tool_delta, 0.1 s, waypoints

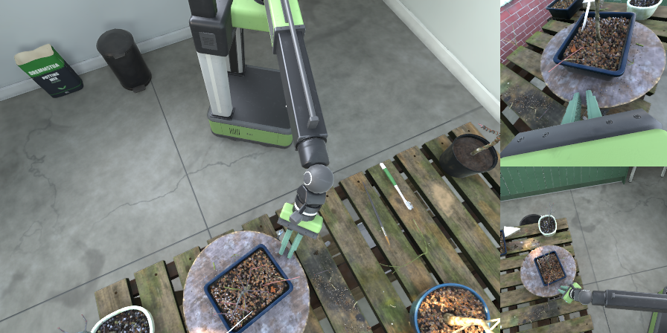R 93 829 75, -26 75 -61, -92 0 40, 14. Camera 901, -2 92 38, 100 2 0

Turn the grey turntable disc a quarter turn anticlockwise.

R491571491518498480501
